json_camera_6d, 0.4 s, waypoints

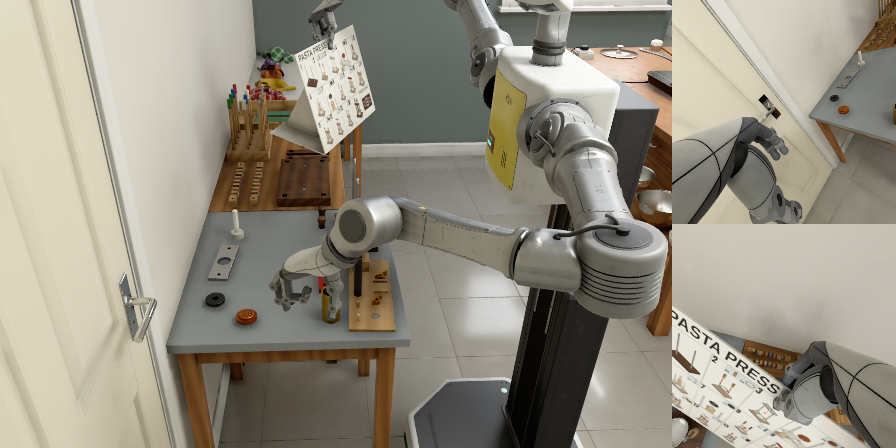R -25 -552 1802, 22 88 42, -89 1 45, 0, tips 18 44 133, 26 56 136, 7 56 135, -11 46 60. L -45 145 1027, 1 86 51, 93 19 -33, 67, tips 12 -10 134, 25 -93 135, 7 -93 135, -11 -43 71. Base. Camera 1007, 0 -86 -51
{"right": {"position": [-0.025, -0.552, 1.802], "rotation": [-0.396, 0.470, -0.789, -0.892, 0.006, 0.452], "gripper": 0.000, "thumb": [0.018, 0.044, 0.133], "index": [0.026, 0.056, 0.136], "middle": [0.007, 0.056, 0.135], "ring": [-0.011, 0.046, 0.060]}, "left": {"position": [-0.045, 0.145, 1.027], "rotation": [0.379, -0.478, 0.792, 0.925, 0.188, -0.329], "gripper": 0.067, "thumb": [0.012, -0.010, 0.134], "index": [0.025, -0.093, 0.135], "middle": [0.007, -0.093, 0.135], "ring": [-0.011, -0.043, 0.071]}, "base": [0.000, 0.000, 0.000]}

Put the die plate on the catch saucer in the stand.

{"right": {"position": [-0.025, -0.552, 1.801], "rotation": [-0.388, 0.472, -0.792, -0.896, 0.010, 0.445], "gripper": 0.000, "thumb": [0.020, 0.091, 0.102], "index": [0.017, 0.025, 0.118], "middle": [0.004, 0.032, 0.118], "ring": [-0.011, 0.046, 0.060]}, "left": {"position": [-0.068, 0.149, 1.036], "rotation": [0.073, -0.506, 0.859, 0.997, 0.031, -0.067], "gripper": 0.068, "thumb": [0.012, -0.008, 0.133], "index": [0.025, -0.093, 0.136], "middle": [0.007, -0.093, 0.135], "ring": [-0.011, -0.043, 0.072]}, "base": [0.000, 0.000, 0.001]}
